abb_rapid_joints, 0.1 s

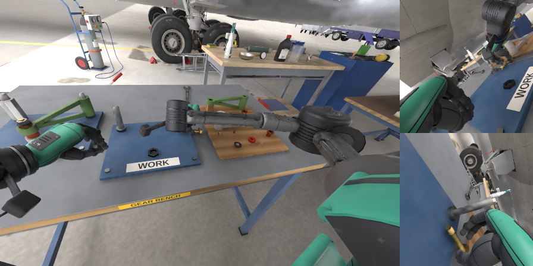R joints 87 55 -82 118 25 -103 67, 546 -280 23, 5 -49 -87, 93 -29 22, 26, tips 15 26 124, 24 67 126, 6 67 125, -10 40 66, -22 39 59. L joints -67 125 64 119 -9 -10 99, 532 10 55, 36 -47 -80, -48 65 -59, 0, tips 15 -41 123, 21 -51 125, 4 -50 125, -12 -51 122, -27 -53 110. Torso joints 178. Base. Head -31 30. Camera 169 -47 371, 62 -45 -64, -51 -86 11
T_ROB_R: MoveAbsJ [86.8,54.9,-82.4,117.9,25.2,-103.0,66.8], vmax, fine, tool0;
T_ROB_R: g_MoveTo 25.9;
T_ROB_R: Set_thumb [15.1,26.1,124.4];
T_ROB_R: Set_index [24.0,66.8,125.7];
T_ROB_R: Set_middle [6.5,67.1,125.1];
T_ROB_R: Set_ring [-9.8,39.7,65.7];
T_ROB_R: Set_little [-21.6,39.3,59.3];
T_ROB_L: MoveAbsJ [-67.0,125.2,64.0,119.3,-9.4,-10.0,99.2], vmax, fine, tool0;
T_ROB_L: g_MoveTo 0.0;
T_ROB_L: Set_thumb [14.7,-41.2,123.5];
T_ROB_L: Set_index [21.1,-51.2,125.4];
T_ROB_L: Set_middle [4.0,-49.9,124.5];
T_ROB_L: Set_ring [-12.3,-51.2,121.7];
T_ROB_L: Set_little [-27.2,-52.6,109.5];
Set_torso [178.1];
Set_base [0.0,0.0,0.0];
Set_head [-31.1,29.6];

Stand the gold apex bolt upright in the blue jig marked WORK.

T_ROB_R: MoveAbsJ [86.0,55.6,-82.7,117.9,24.5,-101.9,67.1], vmax, fine, tool0;
T_ROB_R: g_MoveTo 25.8;
T_ROB_R: Set_thumb [15.1,26.6,124.0];
T_ROB_R: Set_middle [6.5,67.2,125.1];
T_ROB_R: Set_ring [-9.8,40.1,64.9];
T_ROB_R: Set_little [-21.3,38.8,59.2];
T_ROB_L: Set_thumb [15.5,-43.9,122.6];
T_ROB_L: Set_index [20.8,-49.1,124.5];
T_ROB_L: Set_middle [4.0,-49.7,124.4];
T_ROB_L: Set_ring [-12.3,-51.1,121.7];
T_ROB_L: Set_little [-27.1,-52.5,109.5];
Set_base [0.0,0.1,0.0];
